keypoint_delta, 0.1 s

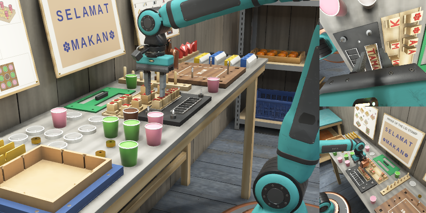R -19 379 1300, -1 100 0, -90 -1 43, 39. Camera 455, 0 31 95, 100 1 0

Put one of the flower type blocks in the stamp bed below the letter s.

R456493511502500499502501499
